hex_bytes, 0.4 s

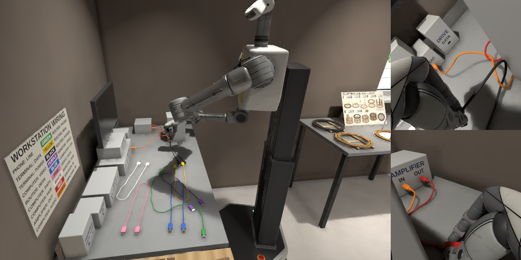R -130 761 1625, -54 77 -35, -55 0 84, 1, tips 16 37 134, 18 60 136, 7 48 68, -11 46 60. L -157 680 1335, -1 100 -9, 99 0 -13, 0, tips 17 -43 135, 18 -55 136, 7 -48 68, -11 -46 60. Base. Camera 776, 1 42 91, 100 -1 0

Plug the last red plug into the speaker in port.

800800800800800800FFF8008008008008008008008008008008008007C67D94868327238E5FFF800800800800800800800800800800800800800800800
